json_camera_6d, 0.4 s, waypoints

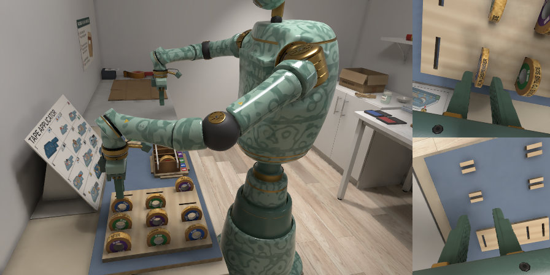R -215 -174 1351, -3 90 43, 20 43 -88, 30. L -252 158 819, -4 91 42, 21 42 -88, 23. Base. Camera 602, 4 -90 -43
{"right": {"position": [-0.215, -0.174, 1.351], "rotation": [0.979, -0.065, 0.195, 0.203, 0.431, -0.879], "gripper": 0.030}, "left": {"position": [-0.252, 0.158, 0.819], "rotation": [0.977, -0.056, 0.204, 0.208, 0.419, -0.884], "gripper": 0.023}, "base": [0.000, 0.000, 0.000]}

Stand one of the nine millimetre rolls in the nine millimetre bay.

{"right": {"position": [-0.215, -0.174, 1.351], "rotation": [0.979, -0.065, 0.195, 0.203, 0.430, -0.879], "gripper": 0.030}, "left": {"position": [-0.252, 0.171, 0.824], "rotation": [0.977, -0.057, 0.208, 0.212, 0.418, -0.883], "gripper": 0.023}, "base": [0.000, 0.000, 0.000]}
